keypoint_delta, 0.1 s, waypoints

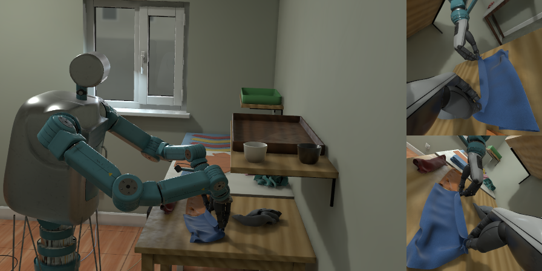R 88 651 1634, 1 100 3, 43 -3 90, 0, tips 14 39 125, 18 51 126, 6 50 127. L 47 661 1809, 2 100 -2, -65 3 76, 0, tips 15 -42 123, 20 -56 125, 4 -52 123. Base. Camera 710, 1 21 98, 100 -4 0

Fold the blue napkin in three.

R469490493502500504502500504t504525490i501485494m499490494 L483492497498500502498500502t503484493i500513495m500503498 B500500500
